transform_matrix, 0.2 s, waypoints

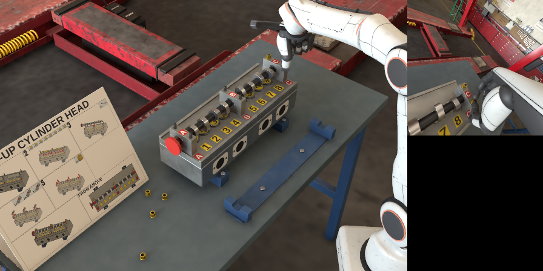R 326 -583 185, 0 0 -100, -12 -99 0, 0, tips 22 50 155, 28 78 157, 9 63 99, -14 59 88, -30 58 79. Base. Camera 478 805 1178, 5 -73 -68, -100 -7 0
matrix: 0.993 -0.120 -0.001 0.326 -0.120 -0.993 0.004 -0.583 -0.001 -0.003 -1.000 0.185; gripper: 0.000; thumb: 0.022 0.050 0.155; index: 0.028 0.078 0.157; middle: 0.009 0.063 0.099; ring: -0.014 0.059 0.088; little: -0.030 0.058 0.079
base: 0.000 0.000 0.000

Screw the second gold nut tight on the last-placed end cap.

matrix: 0.994 -0.110 0.004 0.326 -0.110 -0.994 0.004 -0.583 0.003 -0.005 -1.000 0.186; thumb: 0.027 0.053 0.153; index: 0.026 0.075 0.156; middle: 0.009 0.063 0.098
